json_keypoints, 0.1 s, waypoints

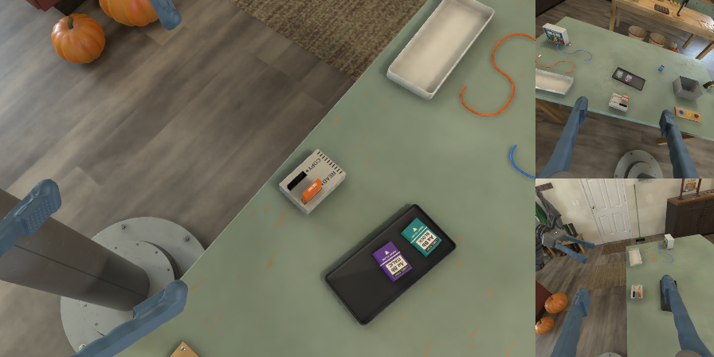R 418 -80 424, 43 80 -42, 87 -48 -4, 124. L 425 270 347, 63 -44 -64, -50 -86 10, 124. Camera 577 -141 759, -11 36 -93, 99 12 -7
{"right": {"points": [367.1, -175.9, 474.4, 355.2, -45.0, 426.3, 481.1, -114.7, 421.1]}, "left": {"points": [348.8, 323.2, 423.3, 388.8, 208.3, 354.1, 460.3, 332.5, 339.3]}}

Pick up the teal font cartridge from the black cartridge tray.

{}
